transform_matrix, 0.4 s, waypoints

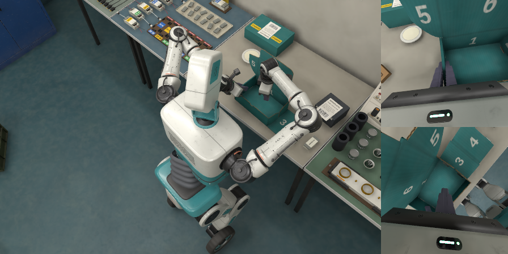R 444 7 117, 10 3 -99, -88 -46 -10, 0. L 449 160 43, 68 0 -74, 1 -100 1, 8. Base. Camera -377 -614 1556, 27 44 -86, 77 -63 -9
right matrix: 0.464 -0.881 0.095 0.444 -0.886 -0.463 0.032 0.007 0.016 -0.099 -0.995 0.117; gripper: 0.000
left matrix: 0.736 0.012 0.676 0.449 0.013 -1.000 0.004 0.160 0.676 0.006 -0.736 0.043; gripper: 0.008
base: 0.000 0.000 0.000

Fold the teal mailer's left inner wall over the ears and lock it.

right matrix: 0.696 -0.703 0.143 0.451 -0.716 -0.693 0.078 0.047 0.044 -0.157 -0.987 0.116
left matrix: 0.744 0.011 0.668 0.451 0.017 -1.000 -0.003 0.160 0.668 0.014 -0.744 0.037; gripper: 0.000
